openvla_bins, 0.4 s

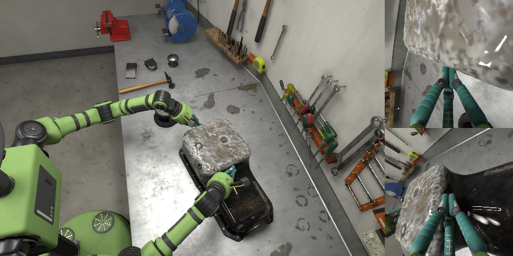R 155 162 981, 48 -34 81, 74 65 -17, 2. L 36 -8 1134, 68 45 58, -36 89 -27, 2. Camera 1042, 4 -57 -82

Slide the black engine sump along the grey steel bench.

115 147 114 128 121 116 0 105 152 111 129 120 116 0
